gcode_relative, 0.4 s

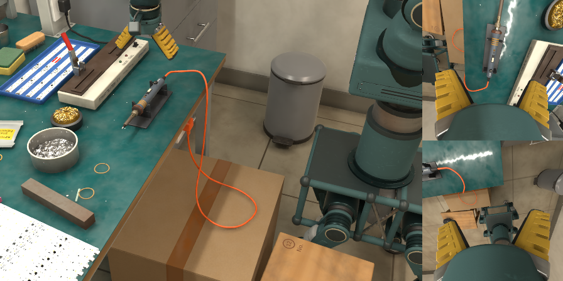R 538 3 240, 0 0 -100, 0 -100 0, 87. L 651 284 159, 0 1 -100, 100 0 0, 87. Camera 195 1219 753, 23 -73 -64, -95 -32 3

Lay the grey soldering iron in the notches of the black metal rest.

M2
